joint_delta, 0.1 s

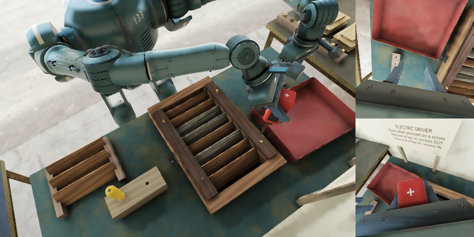R joints 109 -21 -99 46 -92 55 -142, 577 246 269, 57 39 -72, 57 -82 1, 42. L joints 108 70 -98 92 -84 99 -158, 451 424 187, 0 1 -100, 0 -100 -1, 56. Torso joints 337. Base. Camera 694 -105 743, -46 19 -87, 51 85 -8

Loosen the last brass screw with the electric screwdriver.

R481482502448505492461490 L500501500501500499500500 B500500500
